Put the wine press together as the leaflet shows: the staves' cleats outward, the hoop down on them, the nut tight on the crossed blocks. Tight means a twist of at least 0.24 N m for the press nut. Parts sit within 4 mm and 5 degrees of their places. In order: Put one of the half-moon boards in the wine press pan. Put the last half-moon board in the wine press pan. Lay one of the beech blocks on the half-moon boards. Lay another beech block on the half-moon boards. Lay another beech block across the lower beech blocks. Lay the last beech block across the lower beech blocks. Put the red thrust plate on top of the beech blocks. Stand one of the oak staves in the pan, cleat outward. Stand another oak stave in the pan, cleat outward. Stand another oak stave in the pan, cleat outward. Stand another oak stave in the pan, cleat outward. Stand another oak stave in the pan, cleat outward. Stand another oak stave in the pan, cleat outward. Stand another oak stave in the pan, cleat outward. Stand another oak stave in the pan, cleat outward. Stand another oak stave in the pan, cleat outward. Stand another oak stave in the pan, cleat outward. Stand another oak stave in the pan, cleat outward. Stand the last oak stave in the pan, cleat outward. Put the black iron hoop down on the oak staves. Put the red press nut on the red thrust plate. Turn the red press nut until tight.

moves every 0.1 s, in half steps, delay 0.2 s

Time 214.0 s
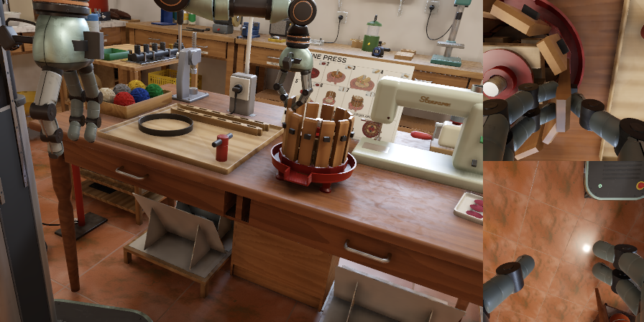C524 R448547368499600491506509599054t500464645i512535646m488535646e371505376 L540568507502600500413502548006t500512645i512488646m488489646e459501509

L498522499
L498512499
hold
hold
Lt500487494i500511496m500513495
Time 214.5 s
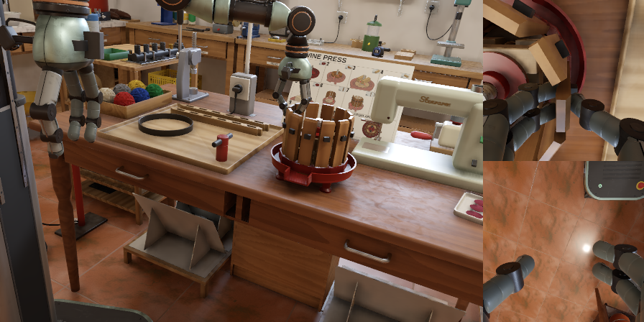C524 R448547368499600491506509599054t500464645i512535646m488535646e371505376 L540573507503600500413503548006t500512645i512488646m488489646e460501508

L497494501t500495499i500504499m500504499
L498478499t500501500i500499500m500499500
L498462499t500502500i500498500m500498500
L498446499t500503499i500497499m500497499
L497440501t500504499i500496499m500496499
L497450501t500512500i500488500m500487500
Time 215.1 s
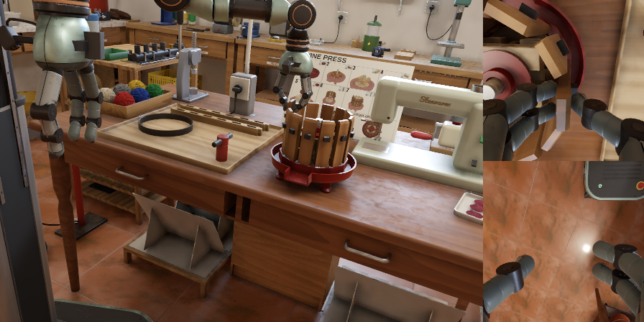C524 R448547368499600491506509599054t500464645i512535646m488535646e371505376 L540566507503600500413503548011t500515645i512486646m488487647e459502509

L497468501t500520501i500480501m500480501
L498484499t500525501i500475501m500476501
Lt500519500i500480500m500480500
hold
hold
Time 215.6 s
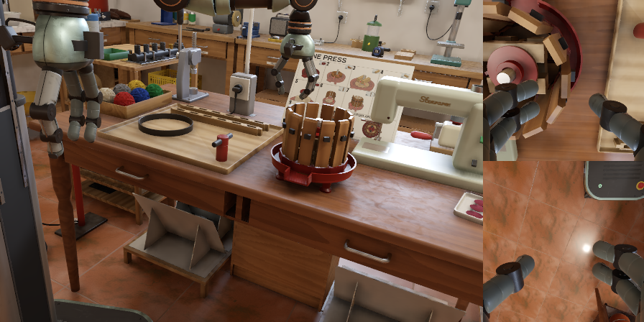C524 R448547368499600491506509599054t500464645i512535646m488535646e371505376 L540559507503600500413503548060t500540646i512462647m488463647e459501510

Lt500502500i500498500 B500500501
B499504506
B498511517
B496519530
B494526541
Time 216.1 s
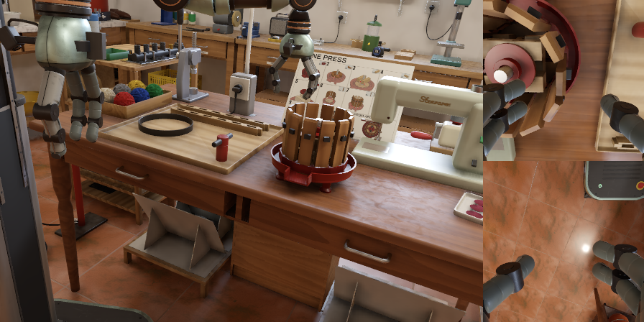C524 R450547371499600491504509600054t500464645i512535646m488535646e372505378 L538558511503600500411502546070t500544645i512457646m488457647e457501514

B492532551
B491538561
B489542569
B488545573
B487547577
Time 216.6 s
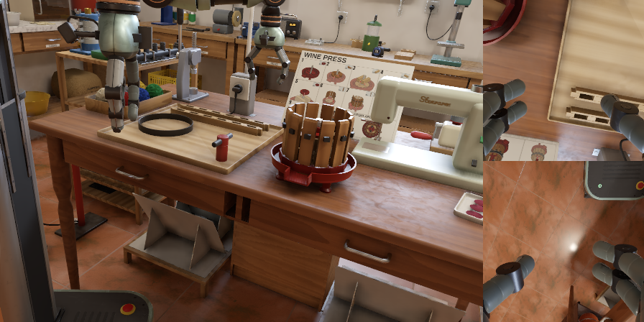C524 R460547402501600491484509598054t500464645i512535646m488535646e382505393 L519559558503600500404502528070t500544645i512457646m488457647e438502543

B488547577
B487547578
B488546575
B489541566
B491537561
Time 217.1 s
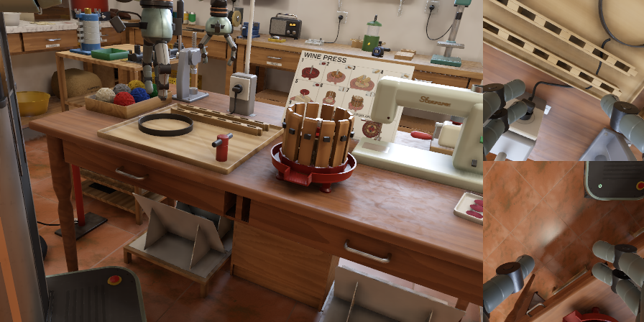C524 R463546448504600491457509590054t500464645i512535646m488535646e391505416 L475559613503600501400503500070t500544645i512457646m488457647e403502576

B492531552
B494525541
B496518529
B498510517
hold
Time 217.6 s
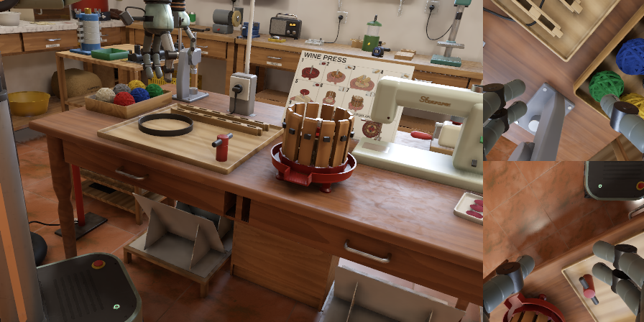C524 R457546476505600492442510581054t500464645i512535646m488535646e393505432 L440559641503600501402503482070t500544645i512457646m488457647e376501591

hold
hold
hold
hold
hold
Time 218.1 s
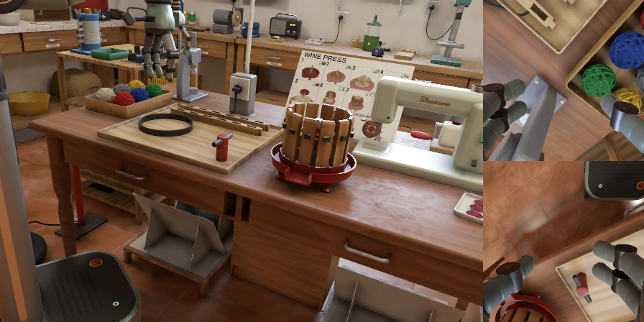C524 R458547476505600492441509580054t500464645i512535646m488535646e393505433 L439558641502600501402503481070t500544645i512457646m488457647e375501592

hold
hold
hold
R508518495500504500500t500498500i500502500m500502500 L498498487500498500500
R515540495498512499500 L498502476499494502500
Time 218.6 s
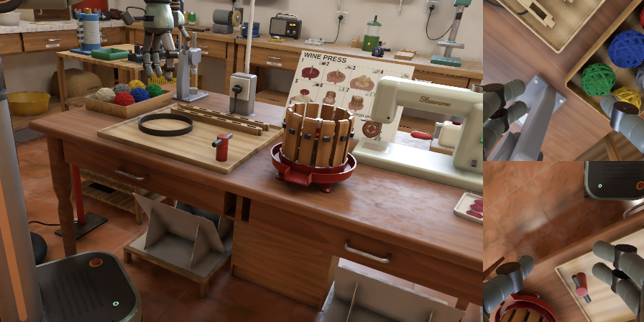C524 R458547477505600492441509580054t500464645i512535646m488535646e393505433 L439559642502600501402503481070t500544645i512457646m488457647e375501592

R522564499493534495500 L497508467498484506500
R527582508486558493500 L498512463497476508500
R525590520479580493500 L498522457496464511500
R520584533477592494500 L498528453495456513500
R515578546475598498500 L499532449491448514500
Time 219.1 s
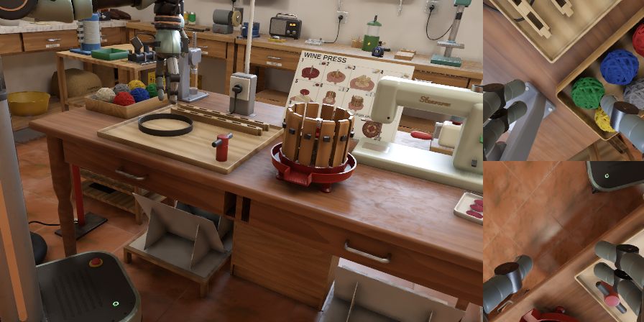C524 R464565478503598481477519595058t500462645i512537646m488537646e396509445 L438562633497600499407497463070t500544645i512457646m488457647e376503587

R512570555476600502500 L497534448488442515500
R504558565476598506500 L497534448486442514500
R498548571479598512500 L497534448484442514500
R491538579481600517500 L496534447485440512500
R486528580485600518500 L495534449484440509500
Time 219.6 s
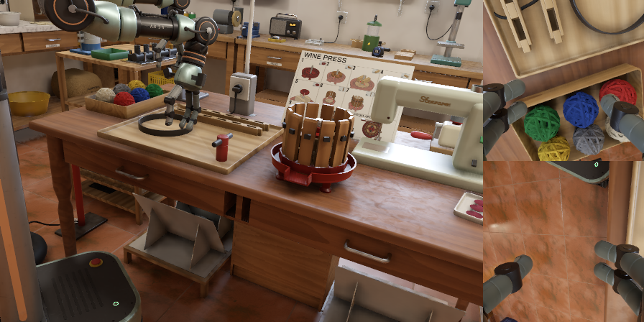C524 R466583494473591468558542570058t500462645i512537646m488537646e417512468 L438571619487598484439479424070t500544645i512457646m488457647e381503583

R484520581490602522500 L494536447480440508500
R480514578494600523500 L494536451482442504500
R478508579500600523500 L494536451482442502500
R474504578504600525500 L492536450480442501500
R470502578508600524500 L492536450481442500500
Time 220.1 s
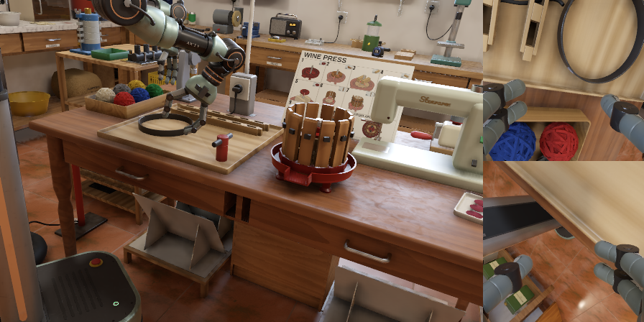C524 R461588517439579502579561497058t500462645i512537646m488537646e436509474 L437582606496593463489462408070t500544645i512457646m488457647e377504582

R469502580513600522500 L492538452482444498500
R469502580517600519500 L493534461487454495500
R468506582517596517500 L494532468491468497500
R474516573515574512500 L496526475492480497500
R484526562513550505500 L499524480495484496500
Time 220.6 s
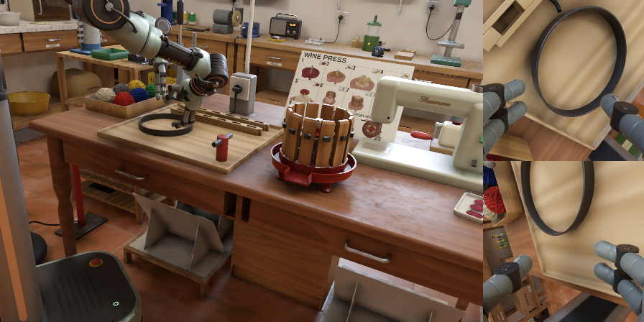C524 R454589541454564561538577449058t500462645i512537646m488537646e424512466 L436591594516586452528450418070t500544645i512457646m488457647e369508579

R496528541508526501500 L498520487
R501524520503510499500 L499514491500496500500
R502514505 L499506496
hold
hold
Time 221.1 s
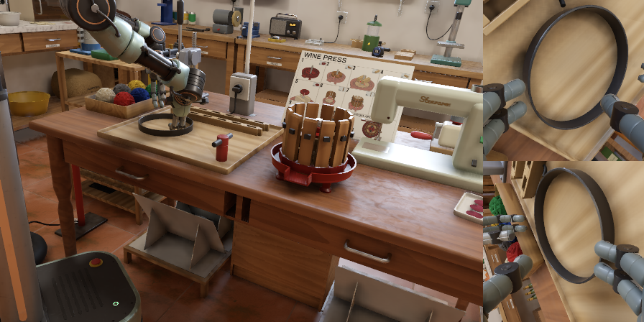C524 R453595551468559574523581446058t500462645i512537646m488537646e421512469 L436596591520585451534447422070t500544645i512457646m488457647e368509577

hold
hold
hold
R498498499 L503498499
R497496501
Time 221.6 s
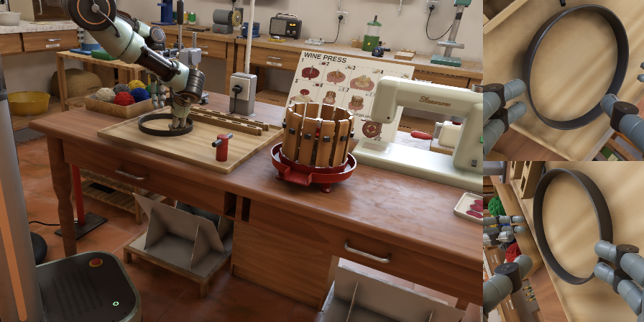C524 R453595551468559574523581446058t500462645i512537646m488537646e421512469 L436596591521585452533447422070t500544645i512457646m488457647e368509577

hold
R498498499
hold
hold
R499512502 L499512497498500499500
R496526505 L499526497
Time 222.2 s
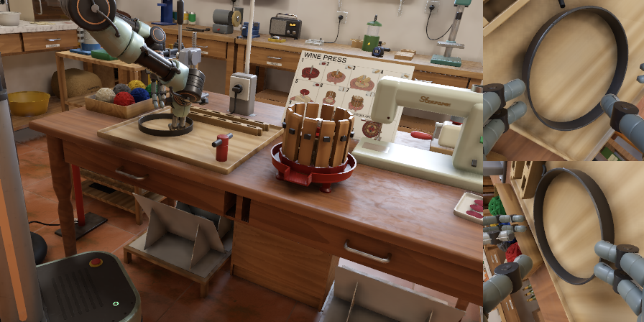C524 R453595551468559574523581446058t500462645i512537646m488537646e421512469 L436596591521585452533447422070t500544645i512457646m488457647e368509577

R495530507 L499530496
R496526505 L502526494
R497518503500500500500 L501518492
R497510503 L501508492
R495504507 L502502488
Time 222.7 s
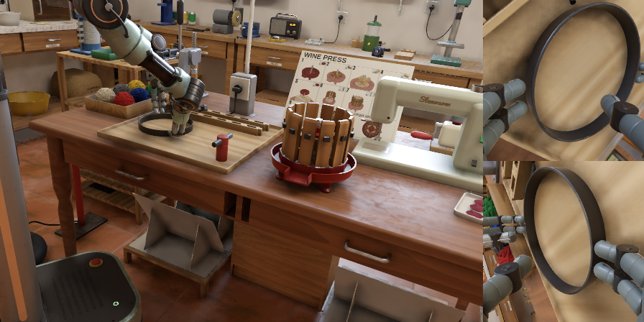C524 R452602553468559574523581446058t500462645i512537646m488537646e427511474 L437603590521584451533446422070t500544645i512457646m488457647e373507580

R492500510 L505498487
R491498512 L505498487
R491496514 L504498484
Lm500502500
Rm500498501 Li500504500m500504500
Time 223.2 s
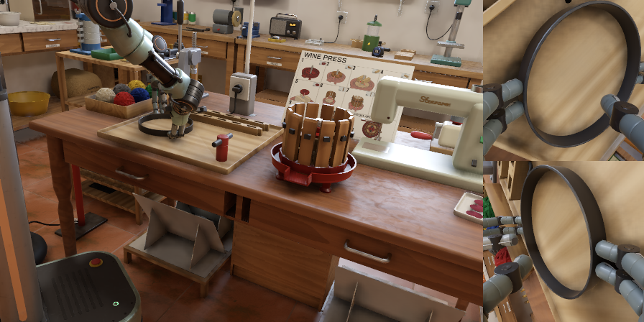C524 R452603554469560574524580445060t500462645i512539646m488539646e427510476 L438603588521585452533447422074t500544645i512453646m488453647e373507578

R494498511i500498501m500497501 Li500506501m500506500
Rm500496501
Ri500497501 Li500507501m500507500
R492494510t500504500i500499500m500499500 L502500490t500496500i500502500m500502500
R492492510t500505500 L502498490t500495500i500501500m500501500
R493488508i500499500m500499500 L502492490
